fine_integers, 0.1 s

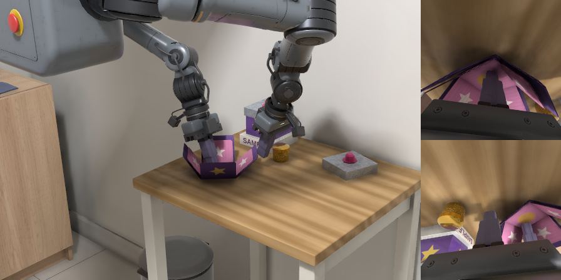R 523 -78 52, -1 36 -93, -100 -3 0, 0. L 435 22 19, 1 -38 -93, 100 2 0, 0. Base. Camera -596 -1114 708, 62 69 -38, 73 -68 -4
52269,-7766,5241,-20472,19894,3799,0,43503,2221,1877,19837,20338,-3903,0,0,0,0

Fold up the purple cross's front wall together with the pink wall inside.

50042,-5963,6119,-20151,19488,4480,15,43305,2388,1193,19844,20368,-3866,5,-12,0,1
